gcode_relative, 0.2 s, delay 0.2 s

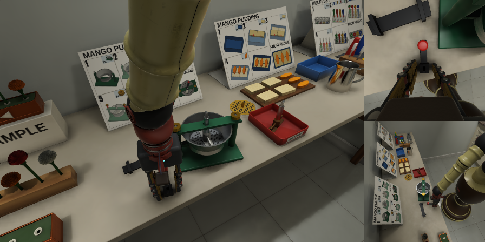R 546 132 23, 1 0 -100, -17 -99 -1, 42. Base. Camera 256 168 506, 72 -24 -65, -37 -93 -7

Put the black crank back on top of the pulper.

G91 G1 X0.0 Y0.0 Z0.0 A0.0 B0.0 C0.0 S17.0
